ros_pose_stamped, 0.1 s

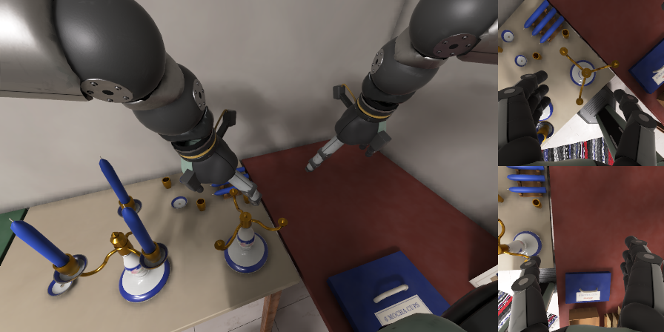R 432 -359 310, 33 -10 -94, 6 -99 13, 126, tips 0 -75 145, 23 74 147, 0 74 147, -23 74 147. L 427 -90 302, 23 -28 -93, -75 -66 1, 103, tips 0 62 145, 23 -59 147, 0 -59 147, -23 -58 147. Base. Camera 133 -30 620, 71 -25 -66, -34 -94 0
right_pose: {position: {x: 0.4325, y: -0.3591, z: 0.3103}, orientation: {x: 0.984, y: 0.039, z: 0.165, w: 0.058}}
right_gripper: {position: 0.1261}
right_thumb: {thumb_x: 0.0000, thumb_y: -0.0753, thumb_z: 0.1451}
right_index: {index_x: 0.0230, index_y: 0.0736, index_z: 0.1467}
right_middle: {middle_x: 0.0000, middle_y: 0.0736, middle_z: 0.1467}
right_ring: {ring_x: -0.0230, ring_y: 0.0736, ring_z: 0.1467}
left_pose: {position: {x: 0.4268, y: -0.0895, z: 0.3023}, orientation: {x: 0.895, y: -0.406, z: 0.165, w: 0.082}}
left_gripper: {position: 0.1033}
left_thumb: {thumb_x: 0.0000, thumb_y: 0.0620, thumb_z: 0.1451}
left_index: {index_x: 0.0230, index_y: -0.0587, index_z: 0.1469}
left_middle: {middle_x: 0.0000, middle_y: -0.0590, middle_z: 0.1469}
left_ring: {ring_x: -0.0230, ring_y: -0.0583, ring_z: 0.1466}
base: {forward: 0.0000, left: 0.0000, turn_left: 0.000}

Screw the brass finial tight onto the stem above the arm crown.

right_pose: {position: {x: 0.4324, y: -0.3594, z: 0.3103}, orientation: {x: 0.984, y: 0.039, z: 0.165, w: 0.058}}
left_pose: {position: {x: 0.4199, y: -0.0607, z: 0.3460}, orientation: {x: 0.919, y: -0.348, z: 0.169, w: 0.079}}
left_gripper: {position: 0.0885}
left_thumb: {thumb_x: 0.0000, thumb_y: 0.0561, thumb_z: 0.1451}
left_index: {index_x: 0.0230, index_y: -0.0477, index_z: 0.1469}
left_middle: {middle_x: 0.0000, middle_y: -0.0480, middle_z: 0.1469}
left_ring: {ring_x: -0.0230, ring_y: -0.0467, ring_z: 0.1466}
base: {forward: 0.0002, left: 0.0000, turn_left: 0.000}
